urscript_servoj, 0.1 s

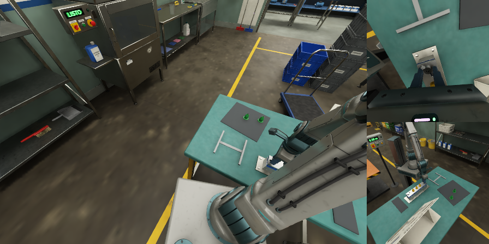R joints 51 14 12 135 -6 31 -91, 320 -219 91, 0 0 -100, 84 -55 0, 24. Torso joints 562. Base. Camera -2 163 688, 62 11 -78, 17 -98 0
servoj([0.8822, 0.2400, 0.2010, 2.3584, -0.0987, 0.5481, -1.5939])
rq_move(198)
set_torso([0.562])
set_base([0.000, 0.000, 0.0000])

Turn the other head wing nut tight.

servoj([0.8093, 0.2384, 0.1225, 2.3570, -0.0636, 0.5486, -1.2610])
rq_move(200)
set_base([0.000, 0.000, -0.0003])
